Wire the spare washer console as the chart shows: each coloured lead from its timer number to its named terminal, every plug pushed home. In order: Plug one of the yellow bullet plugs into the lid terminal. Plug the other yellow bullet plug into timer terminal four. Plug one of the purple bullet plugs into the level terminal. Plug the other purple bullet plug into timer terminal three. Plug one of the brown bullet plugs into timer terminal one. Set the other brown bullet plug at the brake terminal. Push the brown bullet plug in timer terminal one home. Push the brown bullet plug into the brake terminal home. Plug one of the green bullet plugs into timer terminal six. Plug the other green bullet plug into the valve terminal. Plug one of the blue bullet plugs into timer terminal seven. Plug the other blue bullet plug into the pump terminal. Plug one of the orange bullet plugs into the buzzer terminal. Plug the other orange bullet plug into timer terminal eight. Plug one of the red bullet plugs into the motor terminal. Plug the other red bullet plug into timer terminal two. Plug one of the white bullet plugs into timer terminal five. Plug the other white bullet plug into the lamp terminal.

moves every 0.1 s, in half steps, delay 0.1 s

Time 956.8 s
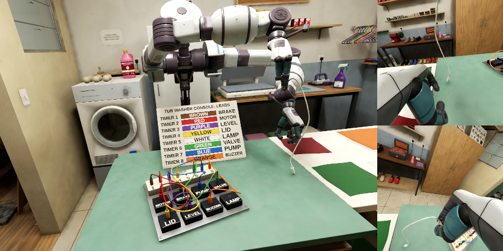C521 R585538441510599495460500408000t522543652i524569655m509556579e476487486 L607614471462591482457500590018t524468633i525415635m508446593e662527604

L580506426493478510500e498504462
L559502441494482506500
L538504462496488504500
L519500479
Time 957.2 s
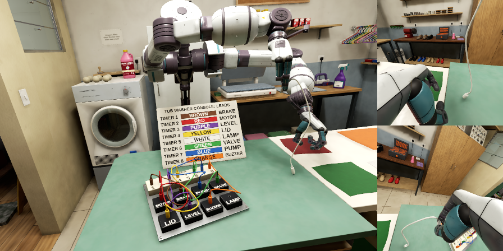C521 R585538440510599496460500408000t522543652i524569655m509556579e476487486 L622615456459587473444499583018t524468633i525415635m508446593e662528597

hold
hold
L500500500
hold
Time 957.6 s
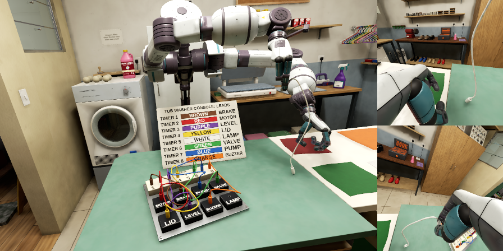C521 R585538441510599496460500408000t522543652i524569655m509556579e476487486 L624615455459587472443500582018t524468633i525415635m508446593e662528596

L500500500500498500500i500499501
Lt500504507i498493509
Lt500518517i496478518
Lt501530519i497464516
Lt499537511i499470508
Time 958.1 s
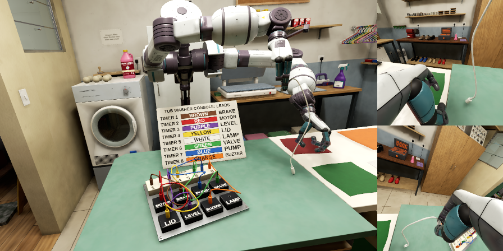C521 R585538441510599496460500408000t522543652i524569655m509556579e476487486 L624615455459587471442500582029t524474642i523405646m508446593e662529596

Lt498528502i500480499
Lt497515498
Li500496499
hold
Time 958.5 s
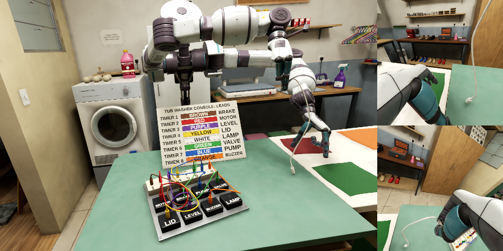C521 R585538441510599496460500408000t522543652i524569655m509556579e476487486 L624615455459587471442500582083t523512652i522372653m508446593e662529596

hold
hold
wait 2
Rt503519494
hold
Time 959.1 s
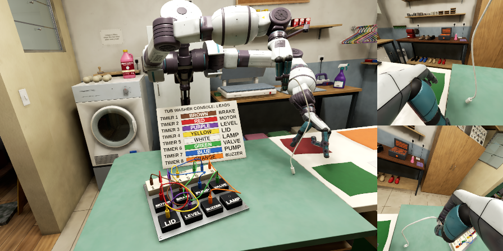C521 R585538441510599496460500408000t522543652i524569655m509556579e476487486 L624615455459587471442500582085t521513652i522371653m508446593e662529596

hold
hold
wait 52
L496502498498500498500t500491502i500503501
L490504495498498496500t500487502i500506502
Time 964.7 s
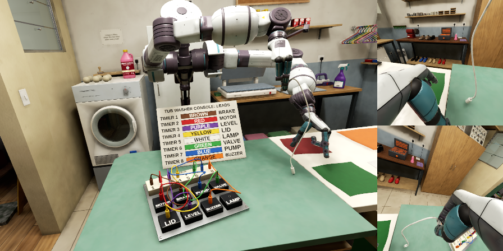C521 R585538441510599496460500408000t522543653i524569655m509556579e476487486 L624615455459587471442500582085t521513652i522371653m508446593e662529596

L488504493498498496500t500485501i500509501
L490504493498498496500t500488500i500511501
L490504493498498496500t500490500i500510500
L488504493498498496500t500490500i500510500
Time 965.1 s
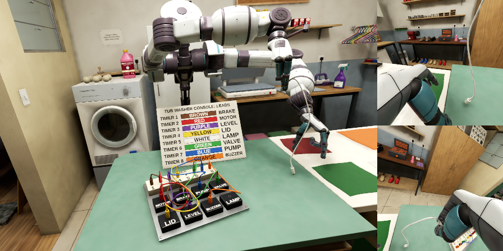C521 R585538441510599496460500408000t522543653i524569655m509556579e476487486 L622616453462587469441503581063t522497653i522381655m508446593e661529594

L483508489496496494500t500490500i500510500
L475512485494496492500t500489500i500510500
L471512482495496490500t500490500i500510500
L471512482495494490500t500491500i500511500
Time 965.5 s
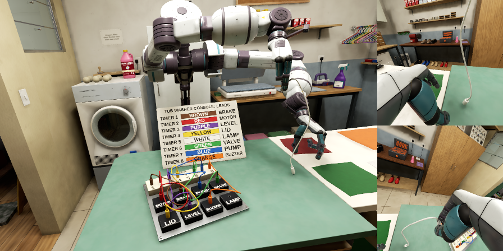C521 R585538441510599496460500408000t522543653i524569655m509556579e476487486 L618618450468588466440509579042t522483653i522396655m508446593e660533589

L471514482495494490500t500492500i500511500
L471512482497496490500t500492500i501511500
L475512485496496492500t500492500i501511500e492510468
L477510485t500499499i500504499m500500499
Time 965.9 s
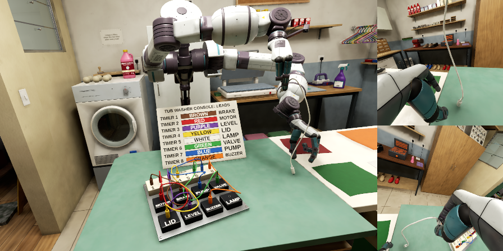C521 R585538441510599496460500408000t522543653i524569655m509556579e476487486 L613620447475589462438515577027t522474653i522408655m509446593e659536584

L481510487498498496500t500502500i500501500m500501500
L481514489500498496500t500499500i500502500m500500501
L481512487498498496500t500499500i500501500m500500501
L481510485t500493499i500506499m500500498
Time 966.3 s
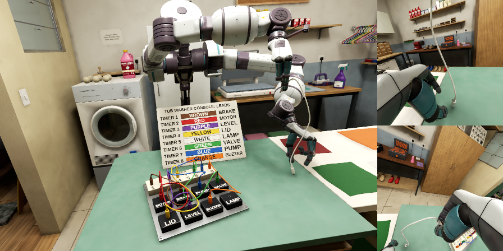C521 R585538441510599496460500408000t522543653i524569655m509556579e476486486 L609623444479589461437518576023t521473653i523413655m509446593e658538578

L485508489t500498500i500502500m500500499
L490506493t500498500
L492506496t500495499i500505499m500500498
L494506496t499500500i500501500m500500501
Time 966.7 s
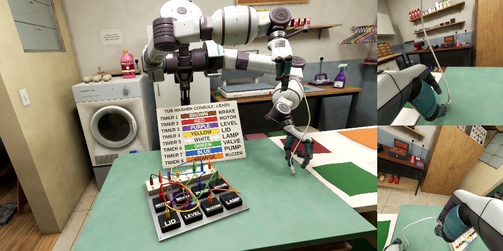C521 R585538441510599496460500408000t522543653i524569655m509556579e476486486 L605624442480589460437519575017t522468653i523416655m509446592e656540575

L494506496t500501500i500499500
L494506494
L494504496
hold
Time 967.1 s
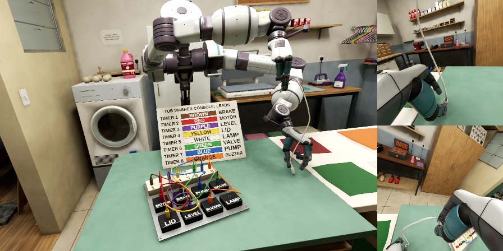C521 R585538441510599496460500408000t522543653i524569655m509556579e476486486 L604626441480589460437519575016t521468653i523416654m509446593e656541573

L498500498
L498500498
L496502498
hold
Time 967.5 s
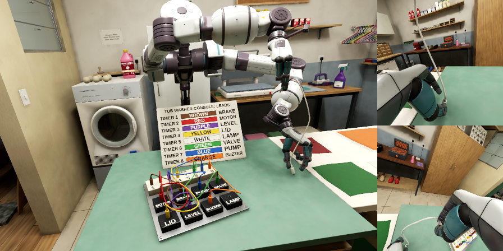C521 R585538441510599496460500408000t522543653i524569655m509556579e476486486 L603626440480589460437519575017t521468653i523416654m509446593e655541572

hold
hold
hold
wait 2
L494502500
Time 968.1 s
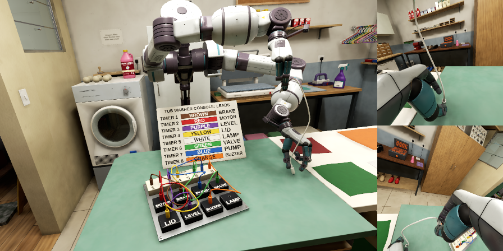C521 R585538441510599496460500408000t522543653i524569655m509556579e476486486 L603626440480589460437519575017t521468653i523416654m509446593e655542572

L490504501498500500500t500497500i500503500
L488504503t500496500
L490502503i500503500
L494502502t500497500i501503500
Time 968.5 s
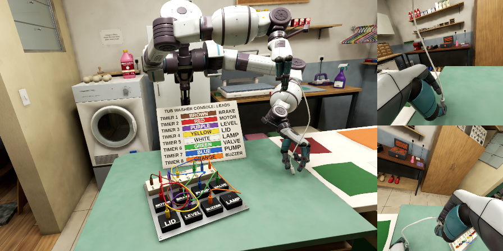C521 R585538441510599496460500408000t522543653i524569655m509556579e476486486 L601627440480589459437520575013t522465653i523419654m509446593e655543572

L498502500t500497500i501503500
Li500503500
Lt500497500i500503500
Li500503500
